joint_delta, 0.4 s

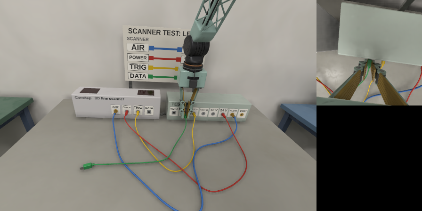R joints 76 47 100 0 33 14, 226 -775 69, 0 0 -100, -100 -1 0, 15. Torso joints 145. Camera 411 -67 507, -5 -87 -49, -100 3 5

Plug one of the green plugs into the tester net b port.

R502506485500509498491
